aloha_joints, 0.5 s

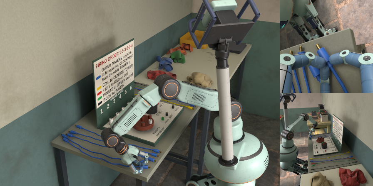R joints -49 51 74 -1 86 11, 253 369 9, -47 -40 -79, 59 52 -61, 9, tips 0 -11 127, 14 7 133, -11 3 131. Torso joints 193. Base. Camera -289 1432 1048, 41 -78 -47, -88 -47 0
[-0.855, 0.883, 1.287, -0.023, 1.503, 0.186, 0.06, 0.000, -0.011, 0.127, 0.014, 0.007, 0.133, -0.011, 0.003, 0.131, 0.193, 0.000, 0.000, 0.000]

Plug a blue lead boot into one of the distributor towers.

[-0.889, 0.626, 1.499, -0.018, 1.470, 0.298, 0.00, 0.000, -0.004, 0.126, -0.003, -0.001, 0.122, 0.004, -0.002, 0.122, 0.193, 0.000, 0.000, 0.000]
